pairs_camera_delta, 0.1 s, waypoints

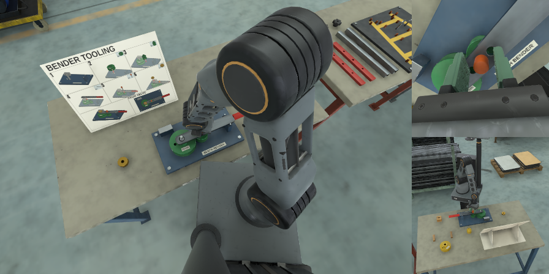R -18 -39 718, 8 14 99, 97 22 -11, 38. Base. Head 3 66. Camera 1591, 0 -41 -91

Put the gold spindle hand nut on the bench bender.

position x=-25 y=-8 z=-36 rotation rx=+1.1 ry=-4.2 rz=-3.5 grip=+26 | base forward=+0 left=+0 turn_left=+0.0 | head pan=-0.3 tilt=-0.5
